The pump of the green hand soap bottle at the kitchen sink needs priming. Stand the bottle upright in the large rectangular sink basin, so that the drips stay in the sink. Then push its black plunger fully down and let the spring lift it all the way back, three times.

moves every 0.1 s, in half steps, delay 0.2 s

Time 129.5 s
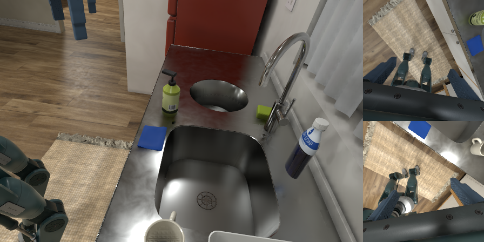C539 R449538365500600501564501423110e428501295 L427550446499600500564501423110e365513485

hold
R502514499505506496500
R506536500512516492500
R512566498520522489500
R516592497523524488500
R518598503523522488500e532620456
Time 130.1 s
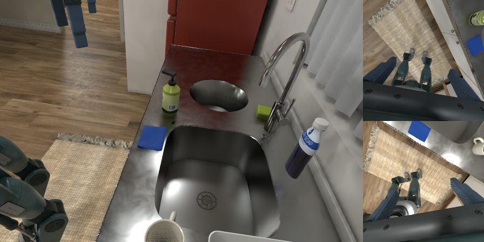C539 R449543365504600507558503419110e428505292 L427550447499600500564500423110e365513485

R518584509522518489500e526608470
R517568513518514492500e501564477
R521568520518514492500
R536580532523518492500
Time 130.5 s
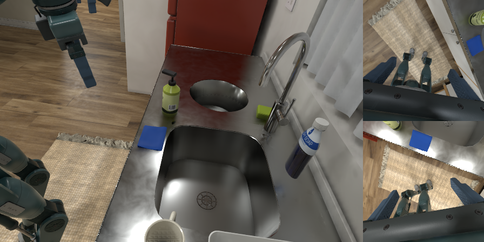C539 R453561366514597522546513412110e434527284 L427550446499600500564501423110e365513485

R548580549523522494500
R559566565518522498500
R562548572511520503500
R555526564503518508500e604654586
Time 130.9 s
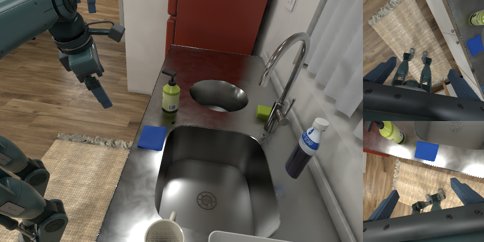C539 R461576374521592534535525410110e433532282 L426550446499600500564500423110e365513485

R543510555497516509500e584626603
R538500553492514509500e568582604
R544498563489518512500e563556620
R555492577487520517500e563520633
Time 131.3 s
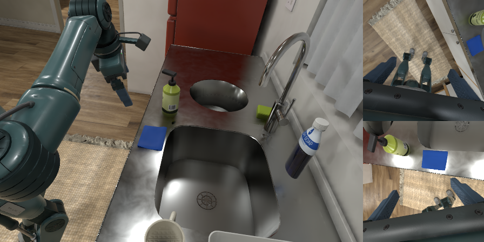C539 R471581387520592533523528407110e453558298 L427550446499600500564501423110e365513484

R559486590483522518500e557482635
R561482589481524519500e546450626
R559480590480524517500e533438624
R560482587480524517500e519428622
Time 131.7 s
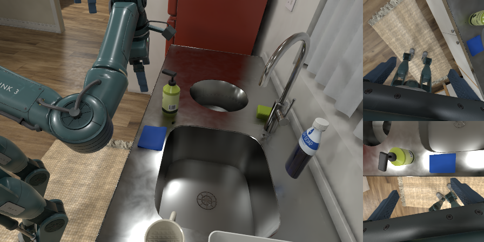C539 R482579404512597520506519402110e465563324 L427550447499600500564501423110e365513485

R560490587484524514500e505426618 Le500498500
R559502584485522511500e492434616 Le502500499
R547518567490522508500e486464599
R530534541495524504500e489496563
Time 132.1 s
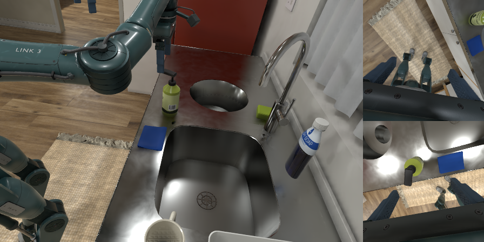C539 R495576422503600504488505401110e469549350 L427550447499600500564501423110e365513484

R515538520499520503500e494508525
R508524506e497508505
R503508501502502499500
hold
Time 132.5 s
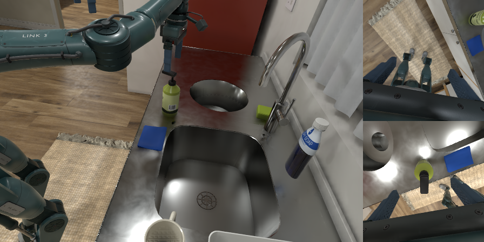C539 R500582430500600499473499404110e467545365 L427550446499600500564501423110e365513485

hold
R499520498500500500482
R501542497
R503570497
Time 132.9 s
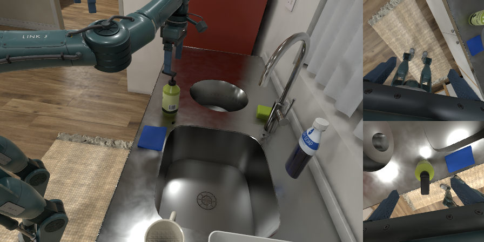C539 R500583430500600500473500404108e467545365 L427550446499600500564501423110e365513485

R503586497
R501588496
R501576496
R501556497
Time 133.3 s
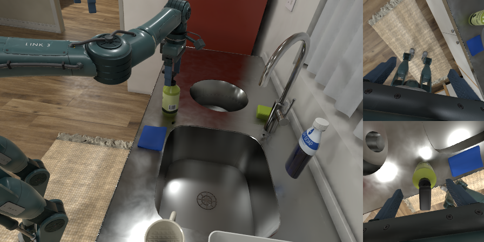C539 R501598429500600500473500404092e467551363 L427550446499600500564501423110e365513485

R502538499
R502518499
R500506500
hold
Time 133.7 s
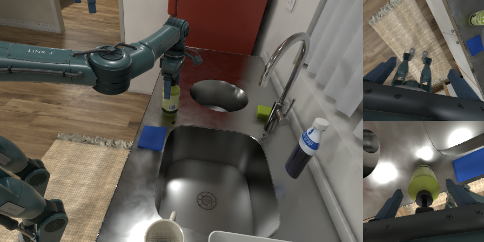C539 R501608429500600500473500404092e467557362 L427550446499600500564501423110e365513485

hold
R500500500500500500465
hold
hold
hold
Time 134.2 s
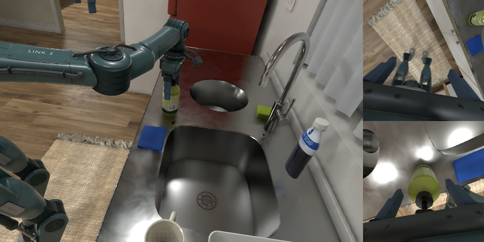C539 R501609429500600500473500404086e467557362 L427550446499600500564501423110e365513485

hold
hold
hold
hold
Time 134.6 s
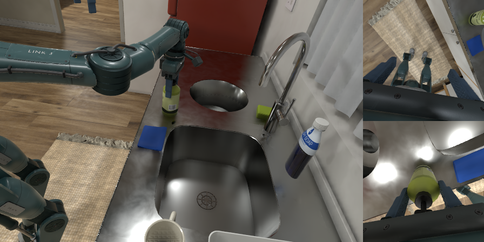C539 R501609429500600500473500404061e467557362 L427550446499600500564501423110e365513485

R500490500500500500494
R500474500
R501458502
R498452501
R498460501
hold
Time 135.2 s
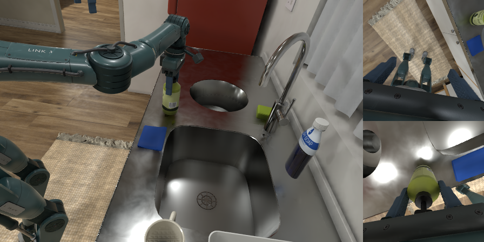C539 R501605429500600500473500404061e467555362 L427550447499600500564501423110e365513485

hold
hold
R500498500
R504498488
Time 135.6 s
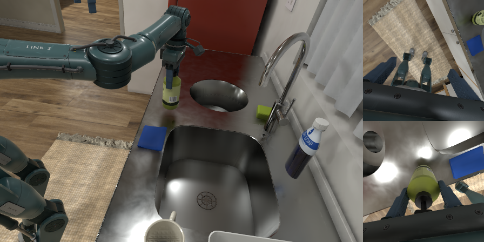C539 R501600429500600500473500404061e468553362 L427550447499600500564501423110e365513485

R511496469
R521496443
R528496419
R536496404
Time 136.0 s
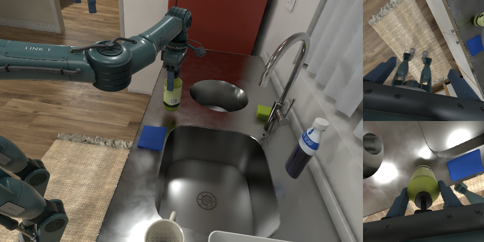C539 R502600425500600500473500404061e468553359 L427550447499600500564501423110e365513485

R538496397
R538496397
R537498395
R536508400
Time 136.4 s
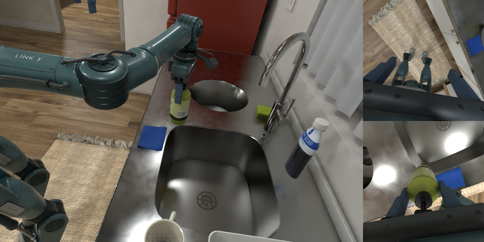C539 R510599405500600500473500404061e469553344 L427550447499600500564501423110e365513485

R537524401
R532546412
R526568426
R517588450
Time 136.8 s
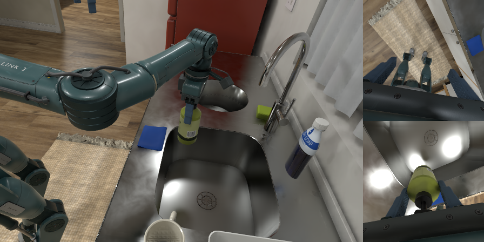C539 R518603384501600500473500404061e468554330 L427550446499600500564500423110e365513485

R511600471
R504604488500500500500
R501606496
R497604499
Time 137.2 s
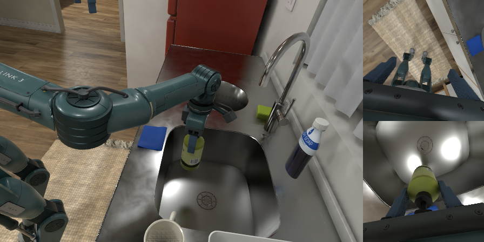C539 R521622375501600500473500404061e466559324 L427550446499600500564501423110e365513485

R498598501
R501578502
R500554500
R500534500
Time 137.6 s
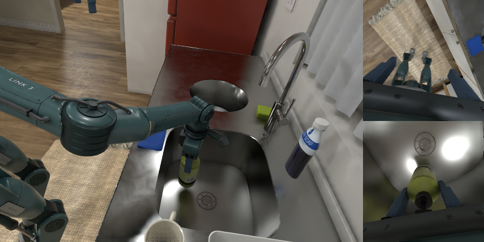C539 R521643374500600500473500404061e465568328 L427550446499600500564501423110e365513485

R498524501
R499514503
R500506500
R499504498501500502500
